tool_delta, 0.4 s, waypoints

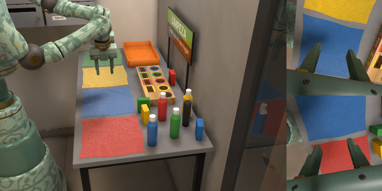R -168 555 1109, -1 100 9, 98 -1 17, 49. L -194 556 1271, -2 99 13, 98 0 18, 49. Base. Camera 763, 0 52 85, 100 0 0

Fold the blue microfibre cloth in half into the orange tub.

R490499605 L486500604
